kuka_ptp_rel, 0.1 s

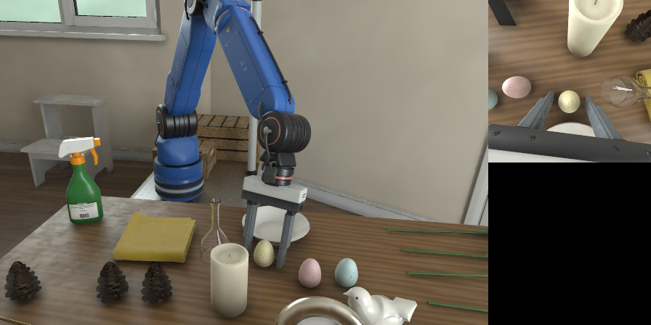R joints -34 34 96 -19 43 67, 972 327 24, 24 -10 -96, -34 -94 1, 70. Camera 1614 342 502, -92 -9 -38, -11 99 3

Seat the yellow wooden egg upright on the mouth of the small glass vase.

GRIP(39.8)
